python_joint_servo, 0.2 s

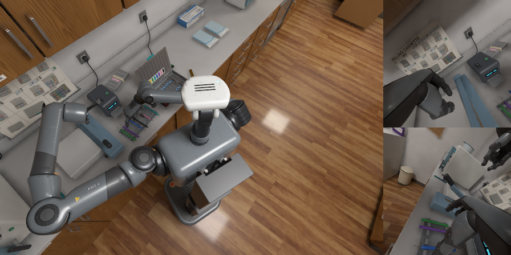R joints 44 16 -50 102 65 -71 -21, 450 161 135, -5 10 -99, -6 99 10, 67, tips 17 -11 122, 28 100 125, 6 44 75, -13 40 67. L joints 96 121 -88 125 -100 66 -127, 458 368 313, 0 0 -100, -90 -43 0, 5, tips 16 -31 123, 25 -61 125, 6 -44 75, -13 -40 67. Torso joints 756. Base. Camera -150 187 1121, 36 -26 -90, -52 -85 4
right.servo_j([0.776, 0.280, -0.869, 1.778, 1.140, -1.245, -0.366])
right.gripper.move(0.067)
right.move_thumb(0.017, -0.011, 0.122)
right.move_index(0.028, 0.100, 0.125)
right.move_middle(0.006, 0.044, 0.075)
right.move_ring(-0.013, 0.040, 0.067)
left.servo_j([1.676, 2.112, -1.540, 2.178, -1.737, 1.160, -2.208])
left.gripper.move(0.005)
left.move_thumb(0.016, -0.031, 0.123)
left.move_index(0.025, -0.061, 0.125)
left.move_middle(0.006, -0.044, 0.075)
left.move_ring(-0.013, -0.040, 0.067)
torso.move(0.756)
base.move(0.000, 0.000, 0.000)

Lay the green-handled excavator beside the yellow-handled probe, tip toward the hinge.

right.servo_j([0.792, 0.262, -0.879, 1.758, 1.130, -1.252, -0.344])
right.gripper.move(0.048)
right.move_thumb(0.017, 0.003, 0.123)
right.move_index(0.027, 0.087, 0.125)
right.move_ring(-0.013, 0.040, 0.068)
left.servo_j([1.676, 2.112, -1.541, 2.177, -1.737, 1.159, -2.209])
left.move_thumb(0.017, -0.031, 0.123)
left.move_middle(0.006, -0.044, 0.074)
